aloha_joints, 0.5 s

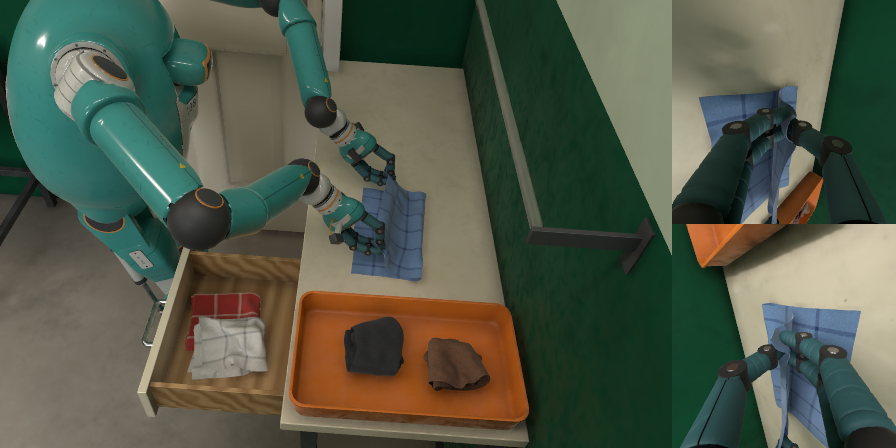R joints 60 70 -76 113 23 -62 -87, 536 -316 844, 68 -15 -72, -70 15 -70, 0, tips 0 -5 146, 12 3 147, -12 2 146. L joints 96 13 -103 73 41 -53 -82, 591 -105 847, 69 -15 -70, 69 -14 71, 0, tips 0 6 146, 12 -1 146, -12 -1 147. Torso joints 482. Base. Camera 333 -1113 1760, 9 68 -72, 99 -9 4
[1.674, 0.228, -1.802, 1.268, 0.718, -0.921, -1.436, 0.00, 0.000, 0.006, 0.146, 0.012, -0.001, 0.146, -0.012, -0.001, 0.147, 1.051, 1.227, -1.327, 1.970, 0.406, -1.080, -1.525, 0.00, 0.000, -0.005, 0.146, 0.012, 0.003, 0.147, -0.012, 0.002, 0.146, 0.482, 0.000, 0.000, 0.000]

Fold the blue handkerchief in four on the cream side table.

[1.617, 0.229, -1.828, 1.343, 0.616, -0.963, -1.338, 0.00, 0.000, -0.017, 0.132, 0.012, 0.016, 0.138, -0.012, 0.017, 0.136, 0.966, 1.206, -1.348, 2.019, 0.283, -1.115, -1.443, 0.00, 0.000, 0.019, 0.132, 0.012, -0.015, 0.138, -0.012, -0.014, 0.138, 0.481, 0.000, 0.000, 0.000]
